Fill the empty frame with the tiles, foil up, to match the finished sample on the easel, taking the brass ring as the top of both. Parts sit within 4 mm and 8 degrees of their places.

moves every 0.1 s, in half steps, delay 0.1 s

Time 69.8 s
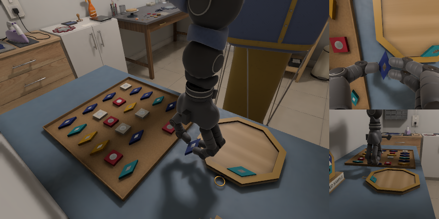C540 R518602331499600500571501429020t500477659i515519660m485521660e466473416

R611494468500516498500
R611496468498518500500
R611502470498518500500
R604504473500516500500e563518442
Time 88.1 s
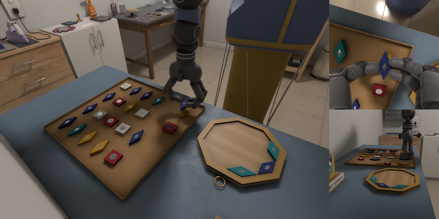C540 R515603382500600500592500460020t500477659i515519659m485521661e445471452

R574488458500464500500e542484425
R575490457500464500500e542490427
R577492457500464500500e544496428
R576494459500466500500e546498430
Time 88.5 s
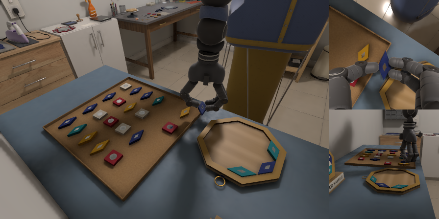C540 R530601373500600500599500485020t500477659i515519659m485521661e454467435

R576494459500466500500e547492434
R576494459498464500500e551496435
R574496458498464500500e550498439
R576498459500464498500e552500439
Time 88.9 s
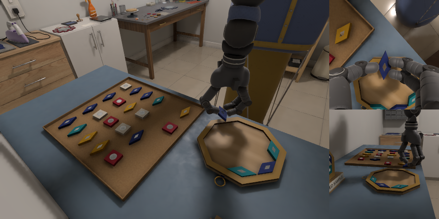C540 R546601364499600500599501511020t500477659i515519659m485521661e466465420

R575500457500466498500e556502440
R577502457500464500500e558500441
R571504462498466500500
R562506468498472500500
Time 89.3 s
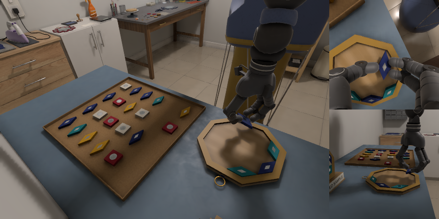C540 R562601355500600501593500536020t500477659i515519659m485521661e479464406

R549510473498478500500
R537514481500484500500
R523514488500490500500
R513510495
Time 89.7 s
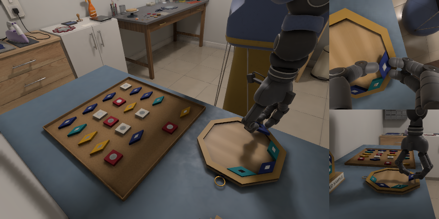C540 R571604350500600501587500550020t500477659i515519659m485521661e488466398

R504506499498498500500
R502502500
R502500500
hold
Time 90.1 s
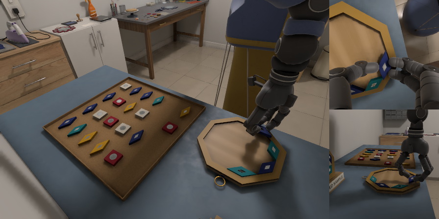C540 R571606349500600500586500551020t500477659i515519659m485521661e489468396

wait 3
R502500500
R502504500
R502506502
R502508502
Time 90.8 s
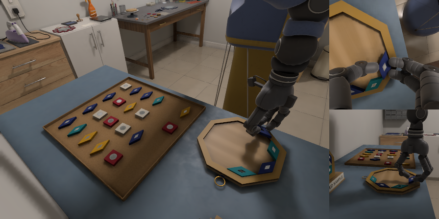C540 R571606349500600500586500551020t500477659i515519659m485521661e489468396

R504508501
R504506501
R502504500e505500497
R503502503e502500498
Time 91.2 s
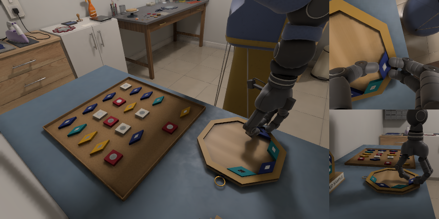C540 R572608349500600500586500551020t500477659i515519659m485521661e489470396

R505500503
hold
R504498501
hold
hold
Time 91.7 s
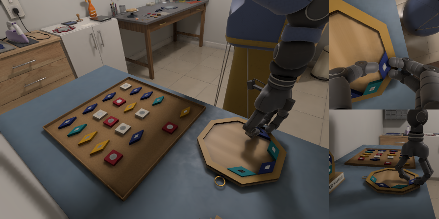C540 R572609350500600500586500551020t500477659i515519659m485521660e489469395

Rt500502499i500499500m500498499
Rt500501500i500500501m500499500
Rt500498500i500502500m500502500
Rt500497500i500503500m500503500
Rt500495500i500505500m500505500
